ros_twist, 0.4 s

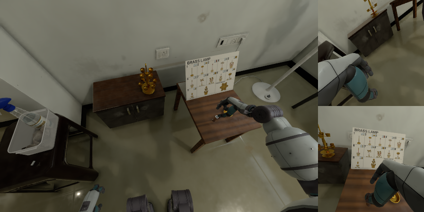R 578 -444 536, 8 39 -92, 98 -20 0, 20, tips 22 30 153, 23 86 154, 9 54 93. L 200 339 336, -1 0 -100, -100 0 1, 45, tips 21 -25 153, 30 -91 154, 6 -91 154. Base. Head -7 58. Camera 246 -8 1215, 52 -6 -85, -12 -99 0

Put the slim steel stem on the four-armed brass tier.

right_twist: {linear: {x: -0.043, y: -0.058, z: -0.044}, angular: {x: -0.02, y: 0.00, z: -0.04}}
right_gripper: {position: 0.020}
right_thumb: {thumb_x: 0.000, thumb_y: 0.000, thumb_z: 0.000}
right_index: {index_x: 0.000, index_y: 0.000, index_z: 0.000}
right_middle: {middle_x: 0.000, middle_y: 0.000, middle_z: 0.000}
left_twist: {linear: {x: 0.000, y: 0.000, z: 0.000}, angular: {x: 0.00, y: 0.00, z: 0.00}}
left_gripper: {position: 0.046}
left_thumb: {thumb_x: 0.000, thumb_y: 0.000, thumb_z: 0.000}
left_index: {index_x: 0.000, index_y: 0.000, index_z: 0.000}
left_middle: {middle_x: 0.000, middle_y: 0.000, middle_z: 0.000}
cmd_vel: {linear: {x: 0.000, y: 0.000}, angular: {z: 0.000}}
head: {pan: 0.00, tilt: 0.00}
